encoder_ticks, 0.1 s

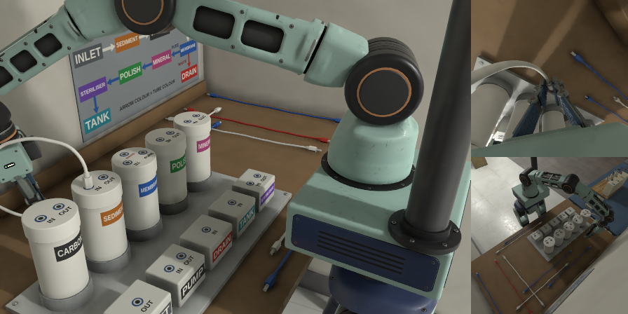R joints -17 70 12 53 -19 71 -23, 608 192 68, -14 -19 -97, 80 -60 0, 14. Torso joints 435. Base. Camera -104 682 626, 43 -77 -48, -87 -49 1
1859,2839,2181,2646,1830,2860,1785,14,435,0,0,2048

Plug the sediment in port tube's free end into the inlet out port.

1832,2798,2212,2688,1851,2830,1929,0,435,0,0,2048
